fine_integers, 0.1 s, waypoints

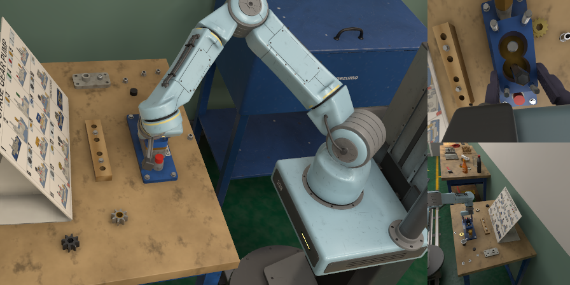R 532 -185 71, 0 -50 -87, -100 0 0, 55. Camera 821 788 1071, -32 -65 -69, -94 28 17
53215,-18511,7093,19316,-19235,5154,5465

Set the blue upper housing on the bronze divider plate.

53282,-18539,7114,19315,-19221,5137,6386
